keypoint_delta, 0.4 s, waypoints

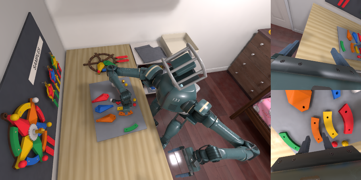R -23 1011 540, 1 100 1, -16 -1 99, 40. L 254 864 146, -76 64 -10, -23 -12 96, 110. Base. Camera 1077, 4 81 59, 100 -5 0

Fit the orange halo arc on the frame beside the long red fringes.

R499548501500500499500501499 L500500500 B500500500
